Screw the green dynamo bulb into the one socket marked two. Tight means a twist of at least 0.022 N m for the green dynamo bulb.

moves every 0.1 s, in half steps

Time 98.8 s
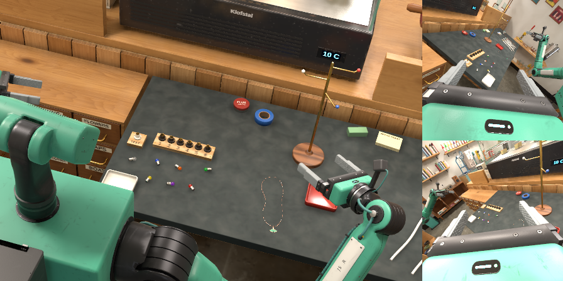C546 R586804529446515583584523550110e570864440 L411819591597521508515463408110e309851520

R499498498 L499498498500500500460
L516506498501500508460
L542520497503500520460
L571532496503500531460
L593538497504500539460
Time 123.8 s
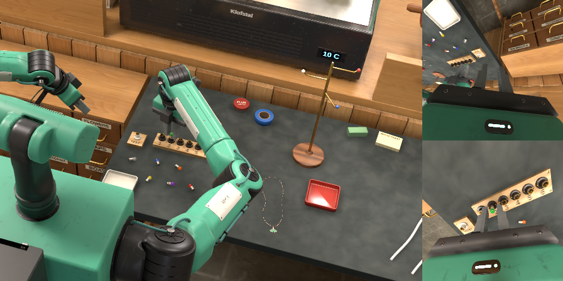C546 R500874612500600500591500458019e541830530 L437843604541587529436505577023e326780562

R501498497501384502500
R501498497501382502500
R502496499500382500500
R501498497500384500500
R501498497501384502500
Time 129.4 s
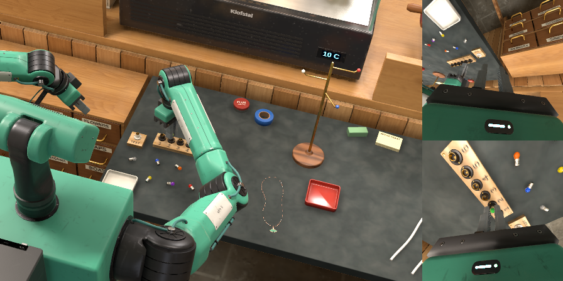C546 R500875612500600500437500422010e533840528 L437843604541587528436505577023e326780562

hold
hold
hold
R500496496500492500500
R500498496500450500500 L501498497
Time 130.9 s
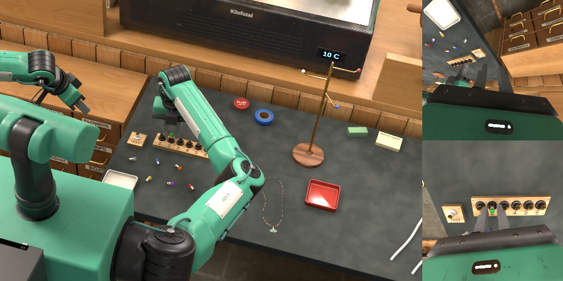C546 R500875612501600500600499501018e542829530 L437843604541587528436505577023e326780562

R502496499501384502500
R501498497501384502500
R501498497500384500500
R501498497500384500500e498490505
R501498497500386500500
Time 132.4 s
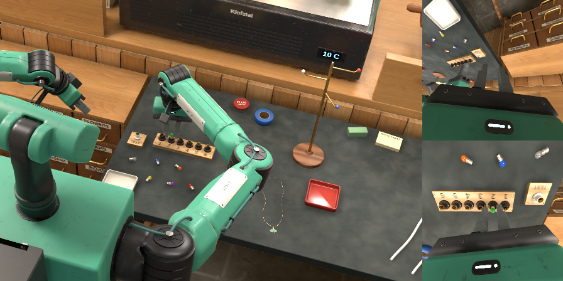C546 R500875613500600500400500506018e546816532 L437843604541587528436505577023e326780562

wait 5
R499500498
hold
hold
hold
R501498497500500500497
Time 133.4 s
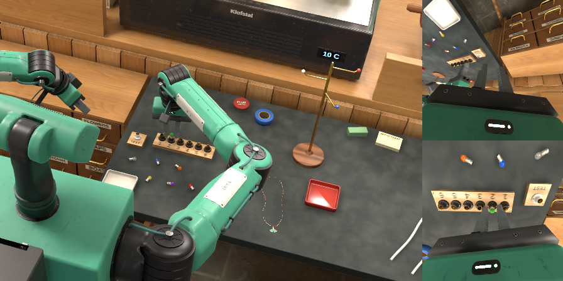C546 R500875613500600500400500506018e546817532 L437843604541587528436505577023e326780562

hold
R501498497500500500497
hold
R501498497500500500497
hold
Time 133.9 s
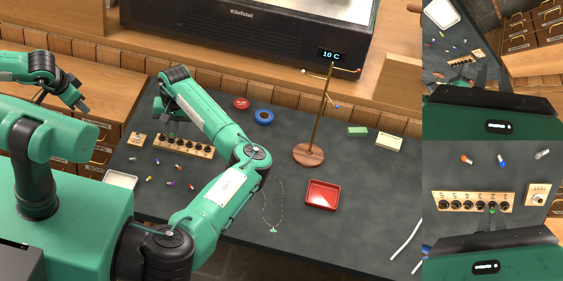C546 R500875613500600500400500506010e545817532 L437843604541587528436505577023e326780562

R501498497500500500497
hold
R501498497500526500500
R501498497500574500500
R501498497502606499500
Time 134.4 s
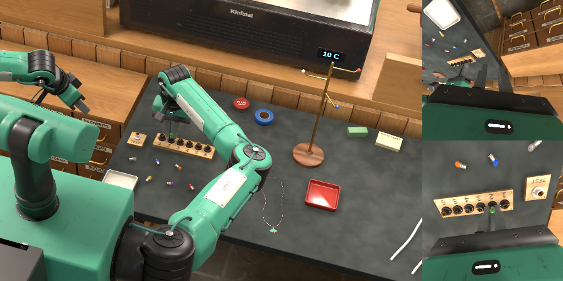C546 R500875613500600500405500531010e545817532 L437843604541587528436505577023e326780562

R501498497502616499500
R501498497500616500500
R501498497500616500500e489520500
R499498498500618500500
R499498498500616500500
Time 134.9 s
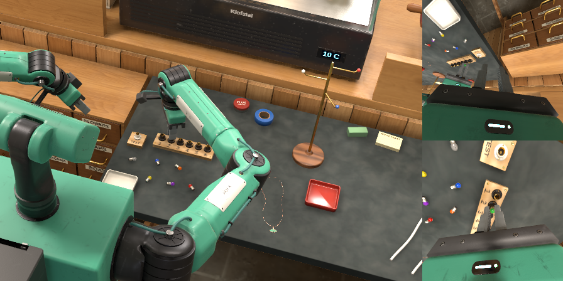C546 R500875613500600500486500599010e544821531 L437843604541587528436505577023e326780562

R499498498502616499500
R499498498502616499500
R499498498501616502500
R499498498501616502500e487522499
R499498498500618500500
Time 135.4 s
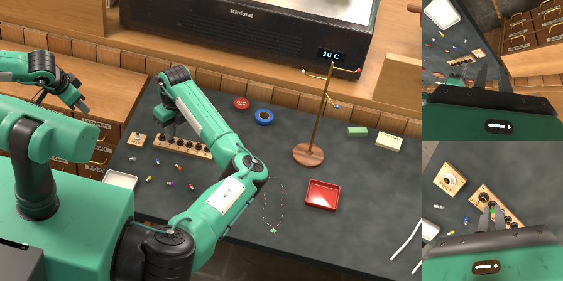C546 R500875612500600500582500558010e543825530 L437843604541587528436505577023e326780562

R499498498502618499500
R499498498502616499500
R499496498500616500500
R499496498500616500500
R500496500500616500500e480524499
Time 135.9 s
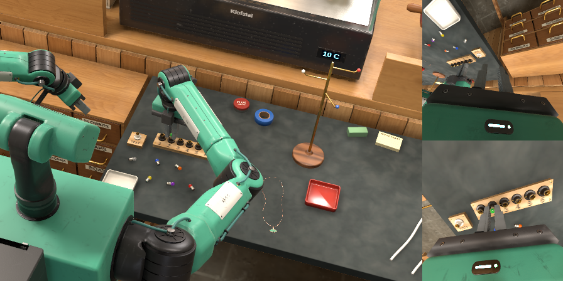C546 R500875612501600500588499452010e541830529 L437843604541587528436505577023e326780562

R500496500503616501500
R500496500502618499500
R500496500500618500500
R500496500501616502500
R500496500503616501500
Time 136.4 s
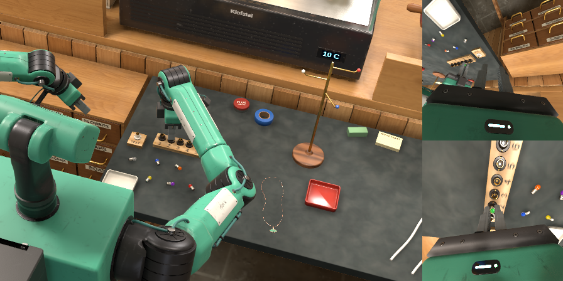C546 R500875612500600500496500400010e536837528 L437843604541587528436505577023e326780562

R500496500500616500500e473522497
R502496499500590500500
R502496499500544500500
hold
hold
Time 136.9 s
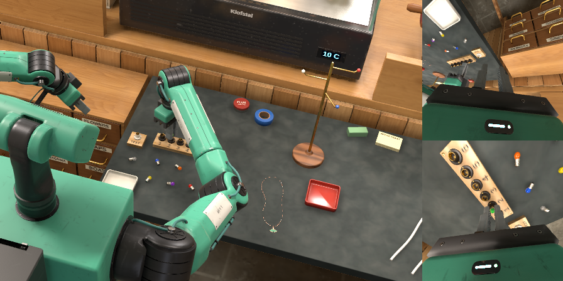C546 R500875612500600499437499422010e533840528 L437843604541587528436505577023e326780562

R501498497502500499526
hold
hold
hold
R501494497501498502500
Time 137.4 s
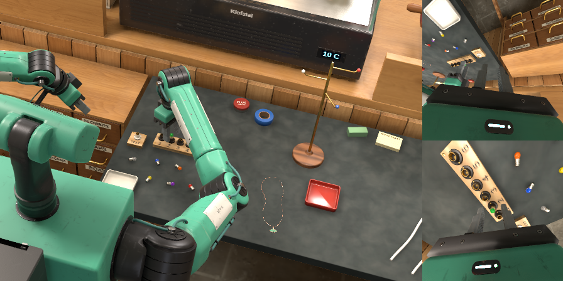C546 R500875612500600500437500422036e533840528 L437843604541587528436505577023e326780562

R500480496506494500500
R501464491513488499500
R501444474525480499500
R502428454535472497500
R504428438536470495500
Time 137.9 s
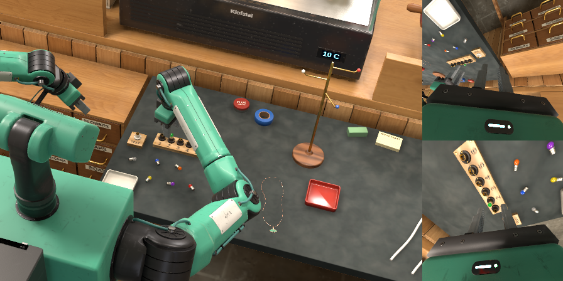C546 R499864607501598518450516415036e543842522 L437843604541587528436505577023e326780562

R504436432536470493500
R502452444529476493500
R500464461519482495500
R500482483510490498500
R500494496
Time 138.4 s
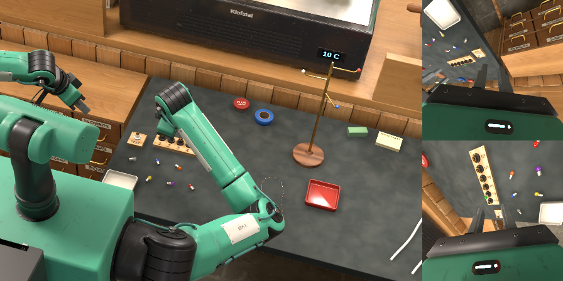C546 R500852595500591540468538413036e555844512 L437843604541587529436505577023e326780562

L499498498
hold
hold
hold
hold
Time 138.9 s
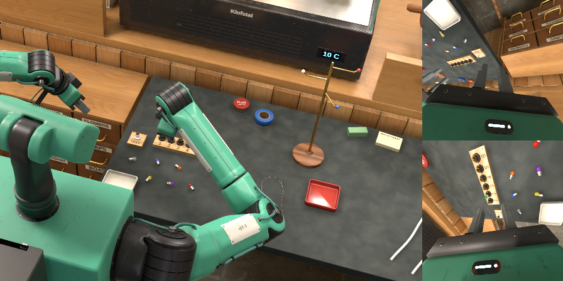C546 R500852595500591541468539413036e555844512 L437843604541587528436505577023e326780562

R499498498
hold
hold
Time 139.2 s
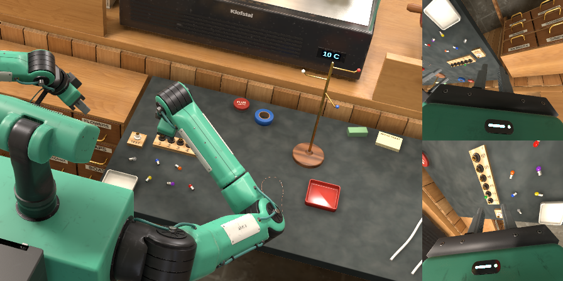C546 R499852596500591541468539413036e555844512 L437843604541587528436505577023e326780562

L501498497
done
